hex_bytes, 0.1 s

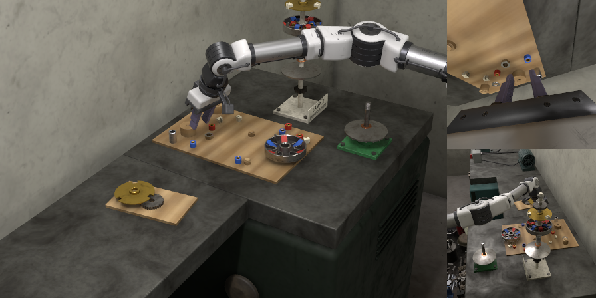R -91 915 1628, -28 92 29, -72 0 -70, 33. Base. Camera 1856, -2 52 85, 100 3 0

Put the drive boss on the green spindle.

800800800800800800B33847800800
